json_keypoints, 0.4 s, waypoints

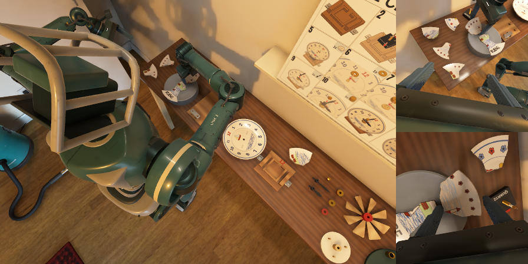R 506 67 57, 15 5 -99, 93 -33 13, 82. L 410 336 204, 32 -55 -77, -87 -49 -1, 110. Base. Camera 15 -349 906, 28 25 -93, 54 -84 -6
{"right": {"points": [487.6, 60.5, 175.0, 458.3, 83.6, 50.0, 554.0, 49.5, 63.3]}, "left": {"points": [371.6, 402.5, 296.2, 353.0, 304.3, 203.3, 466.3, 368.0, 204.2]}, "base": [0.0, 0.0, 0.000]}

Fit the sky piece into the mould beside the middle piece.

{"right": {"points": [490.6, 64.5, 174.0, 458.0, 85.1, 49.4, 557.4, 63.4, 61.9]}, "base": [-0.1, 0.1, 0.000]}
